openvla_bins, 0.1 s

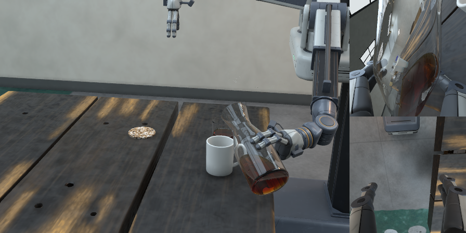R -1 -365 2010, 0 93 38, -17 37 -91, 126, tips 0 -75 146, 12 74 147, -12 74 147. L 198 103 1200, -86 27 -43, -12 72 69, 87, tips 0 51 145, 12 -52 146, -12 -54 146. Camera 1466, 0 -93 -38

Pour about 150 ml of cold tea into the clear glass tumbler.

128 128 128 128 128 128 255 128 128 128 128 128 128 128 128 128 127 129 127 126 128 127 145 128 128 128 128 128 128 128 128 128
